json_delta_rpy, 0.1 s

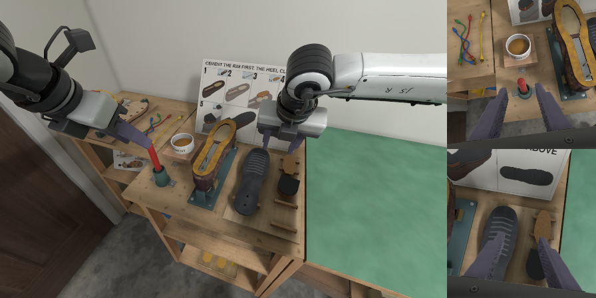R 501 -198 951, 37 -15 -92, -38 -92 0, 58. L 485 166 1019, 46 -20 -87, -41 -91 0, 48. Base. Head -6 43. Camera 152 -8 1284, 73 -7 -68, -10 -100 0

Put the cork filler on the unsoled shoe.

{"right": {"position": {"x": 4.3, "y": -15.9, "z": -12.8}, "rotation": {"roll": -0.7, "pitch": -2.0, "yaw": 0.3}}}
